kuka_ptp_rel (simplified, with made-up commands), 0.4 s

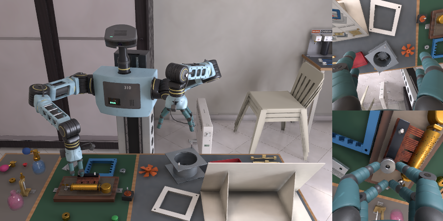R joints 99 25 -104 83 -81 81 -155, 520 -93 881, -1 0 -100, 86 51 0, 25, tips 19 -20 131, 19 21 131, -19 9 127, -19 -6 127. L joints 150 53 -130 88 122 -103 117, 452 332 1122, 0 0 -100, 0 -100 0, 112, tips 19 66 131, 19 -66 131, -19 -66 131, -19 66 131. Torso joints 624. Base. Camera 1536 478 1733, -88 -15 -45, -17 99 0

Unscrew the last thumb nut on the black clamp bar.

R: PTP_REL {A1 3.08, A2 1.55, A3 -3.33, A4 5.13, A5 1.67, A6 -2.56, A7 49.97}
R: GRIP(30.2)
R: SET_thumb({thumb_x 0.1, thumb_y -0.7, thumb_z 0.1})
R: SET_index({index_x 0.0, index_y 2.0, index_z 0.3})
R: SET_middle({middle_x 0.0, middle_y 9.8, middle_z 3.3})
R: SET_ring({ring_x 0.0, ring_y -11.7, ring_z 3.2})
L: PTP_REL {A1 0.05, A2 -0.05, A3 0.03, A4 -0.14, A5 0.04, A6 -0.12, A7 -0.06}
SET_torso({t1 -1.0})
